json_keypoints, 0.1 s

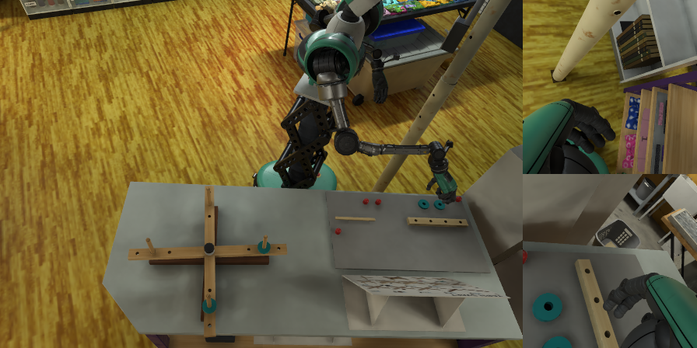R 593 -277 968, -1 0 -100, 94 -34 -1, 60, tips 15 9 125, 24 84 125, 6 84 126, -10 40 66, -21 39 60. L 238 216 946, 12 -90 -41, -59 -40 70, 52, tips 15 -13 124, 21 -80 125, 4 -81 125, -12 -80 121, -27 -83 110. Base. Camera 181 -1303 2077, -19 56 -80, 90 42 8
{"right": {"points": [593.4, -277.3, 1088.1, 554.9, -263.3, 968.4, 630.4, -290.3, 967.8], "thumb": [14.7, 9.1, 124.6], "index": [23.9, 84.1, 125.2], "middle": [5.7, 84.5, 125.6], "ring": [-10.1, 40.1, 65.8], "little": [-21.1, 38.9, 59.6]}, "left": {"points": [223.4, 324.7, 995.7, 216.6, 201.9, 971.7, 259.1, 230.8, 920.8], "thumb": [15.3, -13.3, 124.1], "index": [20.7, -80.5, 125.0], "middle": [3.7, -80.9, 125.0], "ring": [-12.3, -80.4, 121.3], "little": [-27.2, -83.1, 109.7]}, "base": [0.0, 0.0, 0.000]}

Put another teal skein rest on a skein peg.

{"right": {"points": [592.9, -273.9, 1080.5, 554.1, -260.0, 960.8, 630.2, -287.2, 960.2], "thumb": [14.8, 8.7, 124.6], "index": [23.8, 83.8, 125.2], "middle": [5.7, 84.7, 125.6], "ring": [-10.2, 40.1, 65.9], "little": [-21.6, 38.9, 59.9]}, "left": {"points": [223.9, 325.8, 995.3, 217.1, 203.0, 971.3, 259.6, 231.8, 920.4], "thumb": [15.0, -12.7, 124.1], "index": [20.7, -80.3, 125.0], "middle": [3.7, -81.5, 125.0], "ring": [-12.2, -80.3, 121.5], "little": [-27.5, -82.5, 109.5]}, "base": [0.1, 0.3, 0.000]}
